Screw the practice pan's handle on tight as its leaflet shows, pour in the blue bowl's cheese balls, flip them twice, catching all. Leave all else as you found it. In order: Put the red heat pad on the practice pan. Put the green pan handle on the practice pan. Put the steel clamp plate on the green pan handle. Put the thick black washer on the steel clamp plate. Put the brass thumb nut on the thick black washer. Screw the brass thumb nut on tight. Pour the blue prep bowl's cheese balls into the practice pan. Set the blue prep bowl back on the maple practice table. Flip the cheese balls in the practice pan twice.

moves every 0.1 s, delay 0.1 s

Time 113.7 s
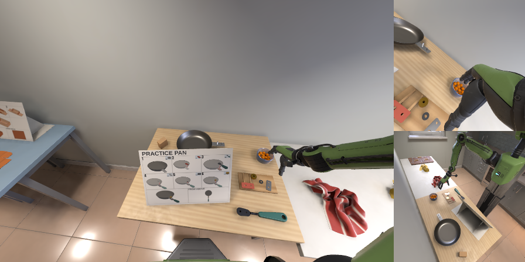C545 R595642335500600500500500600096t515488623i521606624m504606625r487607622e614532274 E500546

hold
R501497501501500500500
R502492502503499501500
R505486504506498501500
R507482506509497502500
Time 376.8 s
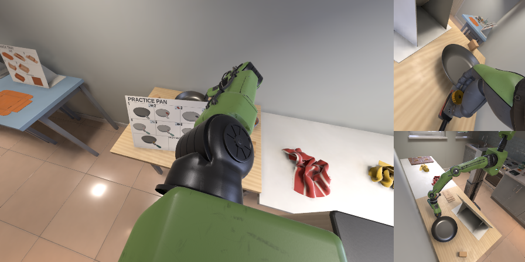C555 R525656416509599513402507519042t515518624i524575626m506575625r490540566e539567349 E426556

Rt500505500i500495500m500495500
Rt499500500i500494500m500495500
Rt500499500i500494500m500495500
Rt500499500i500494500m500495500
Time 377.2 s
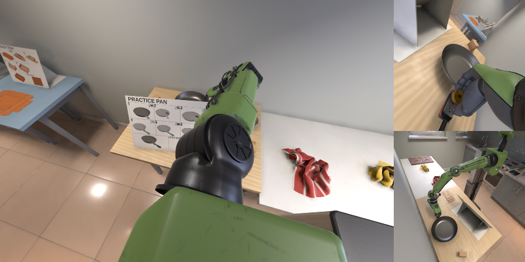C555 R525656416509599513402507519034t515519625i524567626m506569625r490540566e539567349 E426556

R500500500i500494500m500495500
Ri500499500m500495500
Rt500506499i499497499m500499499
Rt501513498i499494498m500496498r500500498
Rt502522495i498490497m499492496r500500497
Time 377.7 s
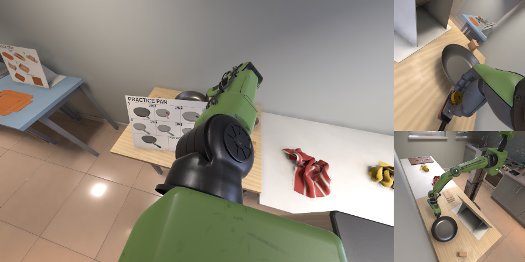C555 R525656416509599513402507519027t515523624i524565626m507566625r490540565e539567349 E426556

Rt502524493i498487495m499489495
Rr500500497
Rt502522493i498485495m500487495r500500497
hold
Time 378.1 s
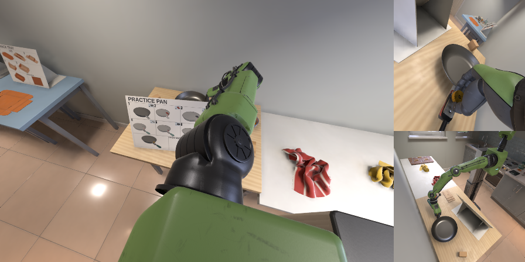C555 R525656416509599513402507519024t516526624i524564625m506565624r490540561e539567349 E426556

Rr500501497
R501500500500501500500t501522493
R501500500498504500500
R501500500496508500500r500501497
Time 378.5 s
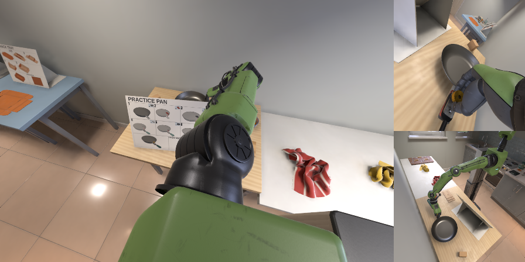C555 R525656416509599512402507521024t515525624i524564625m507565625r490541559e540567349 E426556

R501499501495513501500
R501499501494516502500
R501500501493517503500
R502500501493517503500
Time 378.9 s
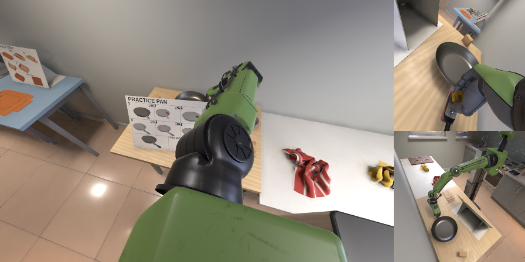C555 R525656416508600502408507540024t513525624i524563625m507565625r490542556e539567349 E426556

R502499501493517503500t505523493r500501500
R502499501494517503500
R502499501494515503500
R502499501495512503500t504520494i498488496m499489496
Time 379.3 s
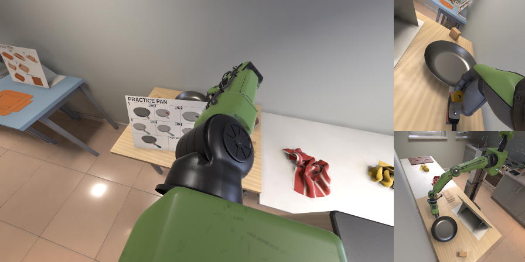C555 R525656417502600491420507559024t515525624i524563625m507565624r490543556e540567349 E426556

R502499500497507502500t503517496i498489497m499491497
R501499500499503501500t503520495i498488497m499490497
Rt502517496i498489497m500491498
Rt502516496m500492498
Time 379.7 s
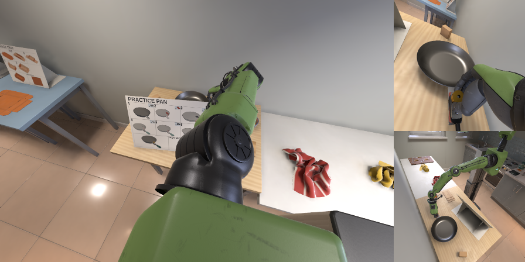C555 R526656417500599489424507564024t515524624i524563626m506564625r490543556e540568349 E426556

Rt502512497i498492497m500494498
Rt501504499i499497499m500498499
Rt500499500i500501500m500501500
Rt500498500i500502500m500502500
Rt500497500i500503500m500503500
Rt500496500i500504500m500504500
Rt500493500i500512500m500509500r500498504
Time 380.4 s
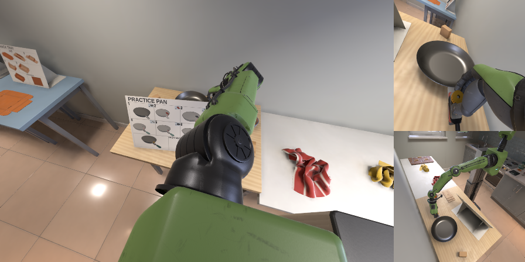C555 R526656417500599489424507564031t515521624i525567626m506568625r490543556e540568349 E426556

Rt500497500i499510499r500499505
Ri499506499r500499505
Rr500499506
hold
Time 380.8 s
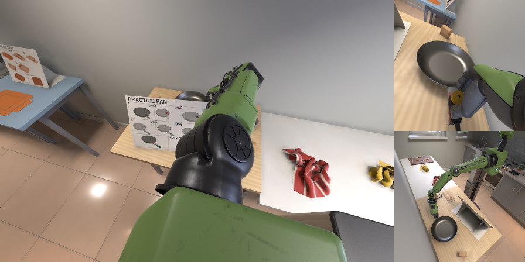C555 R526656417500599489424507564043t515518624i524576625m506576625r490541562e540568349 E426556

Rr500499504
R500500500501498500500
R499500499503492498500
R499500498506484495500
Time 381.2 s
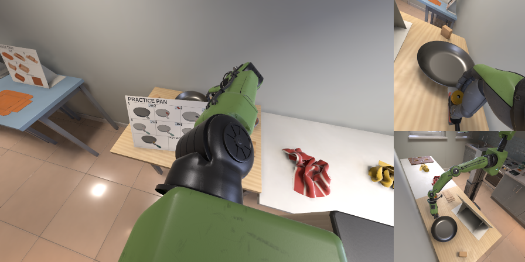C555 R525656417502600492419507558043t515518624i524576625m506576625r490540566e540568349 E426556

R499500498509476494500
R499500497511472495500
R499500497511473496500
R500500498509478497500
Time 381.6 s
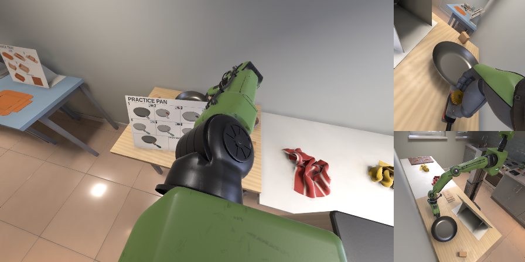C555 R526656416510599509404507526043t515518624i524576625m506576625r490540566e539567349 E426556

R500500498505487499500
R500500499
R500500500500499500500
hold
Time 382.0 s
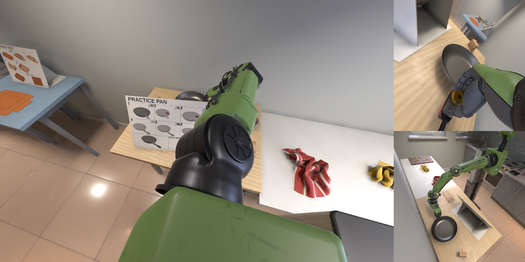C555 R526656416509599513402507519043t515518624i524576625m506576625r490540566e539568349 E426556

Rt500504500i500497500m500496500
Rt500505500i500496500
Rt500499500i500496500m500496500
Rt500498500i500496500m500496500
Ri500496500m500496500
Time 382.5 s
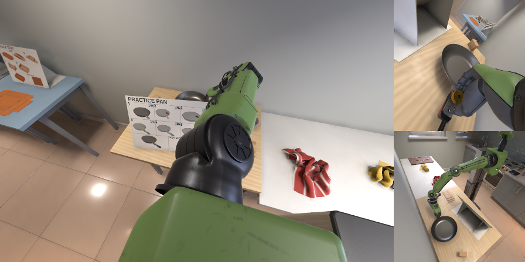C555 R526656416509599513402507519037t515519624i524571625m506570625r490540566e539567349 E426556

Ri500496500m500496500
Ri500496500m500496500
Ri500496500m500496500
Ri500496500m500496500
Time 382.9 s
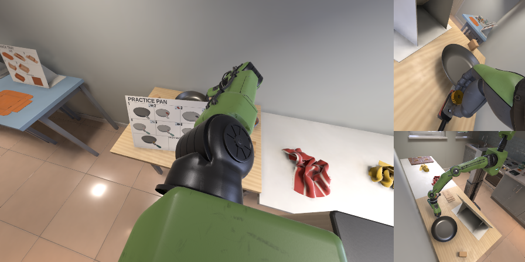C555 R526656416509599513402507519032t515518624i524566625m506565625r490540566e539567349 E426556

Ri500499500m501500500
Rt501507499i500499499m500498499
R501500499t501516497i499495498m500494497r500500497
Rt502525494i498490497m499490496
Rt502522494i498489497m499489495r500500497
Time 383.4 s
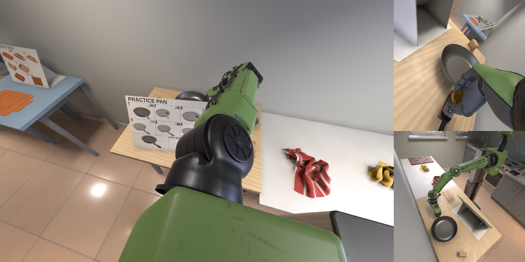C555 R526656416509599513402507519025t515525623i523565624m506565625r490540564e539567349 E426556

Rt502518495m500489496r500500497
Rt501513497i499491498m500491497
Rr500500497
Rr500501497
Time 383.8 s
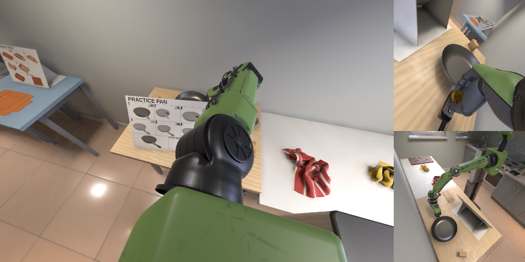C555 R526656416509599513402507519024t515525624i524564625m506564625r490541560e540568349 E426556

R500500500500501500500i499492498
R501500500498504500500t501515497i499491498r500501497
R501500501497508501500t501514497i499492498
R501500501495513501500t501516496r500501498
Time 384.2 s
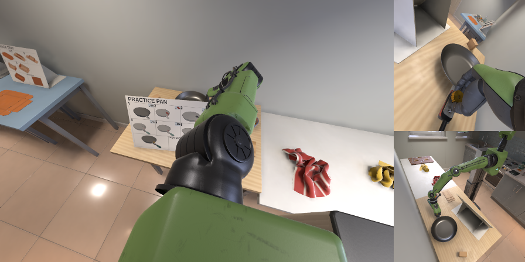C555 R526656416509599509404506526024t515525624i524564625m506564625r490542557e540567349 E426556

R501500502493516502500t501515496m500492497
R501499502493517502500r500501499
R501499502494517503500t502516496
R501499501494517503500t502515496
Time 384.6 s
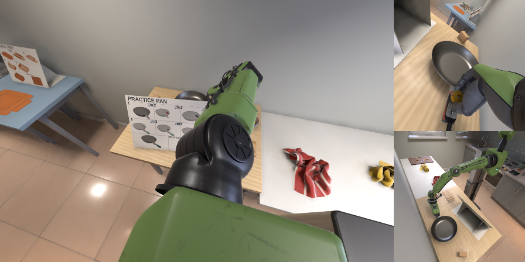C555 R526656417507600499411507545024t514525624i524564625m506564625r490543556e539567349 E426556

R501500500494516504500t502517495i498491497m500491496
R501500500494515504500t503514496i499492497m500492497
R501500501495512503500
R501500501497507502500t503516496m499491497
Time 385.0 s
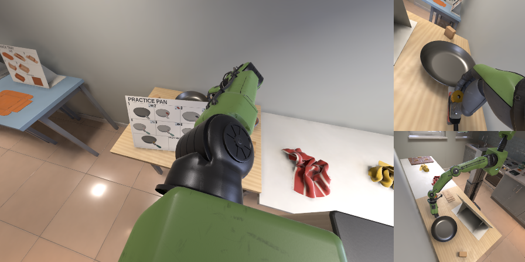C555 R526656417500599489423507563024t515524624i524564625m507564624r490543556e540567349 E426556

Rt502515497i498493498m499492498
hold
Rm500493498
Rt501511497i499494498m500495498
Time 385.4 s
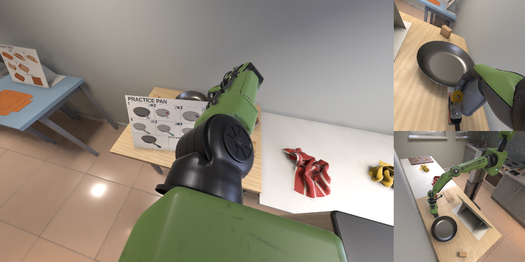C555 R526656417500599489423507564025t515524624i524564625m506564625r490543556e540568349 E426556

Rt500504499i500498499m500498499
Rt500499500i500501500m500501500
Rt500498500i500502500m500502500
Rt500497500i500503500m500503500
Rt500496500i500504500m500504500
Rt500494500i500509500m500510500r500498504
Rt500497500r500497506
